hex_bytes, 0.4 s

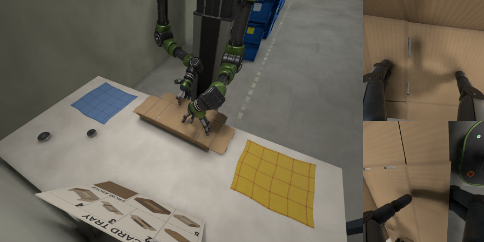R -8 693 740, -23 90 -37, 48 43 77, 41, tips 0 -30 130, 12 28 130, -12 28 130. L 62 677 552, 0 100 -1, -86 0 51, 126, tips 0 75 146, 12 -74 147, -12 -74 147. Base. Camera 693, -1 76 66, 100 2 0

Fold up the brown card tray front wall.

7D97A17647217EE810AE880080080080080080080080080080080080080080080013B800800800800800800800800800800800800
